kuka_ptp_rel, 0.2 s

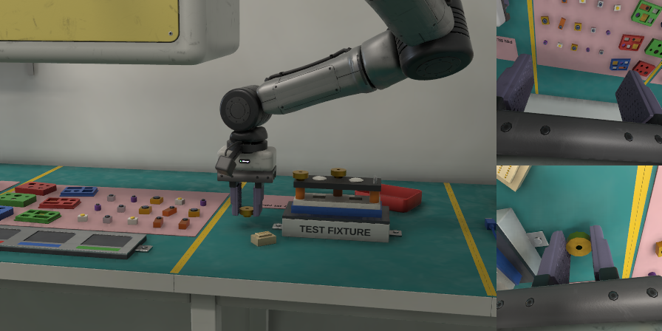R joints 66 27 -103 96 65 -71 75, 453 -89 38, -1 0 -100, -2 100 0, 26. L joints 82 34 -82 116 85 -96 80, 448 107 295, 0 0 -100, 0 100 0, 94. Torso joints 401. Base. Camera -658 -294 369, 96 18 -22, 18 -98 0

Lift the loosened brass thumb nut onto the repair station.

R: PTP_REL {A1 -1.38, A2 -0.81, A3 -0.19, A4 -2.17, A5 -0.75, A6 1.08, A7 -0.07}
R: GRIP(15.5)
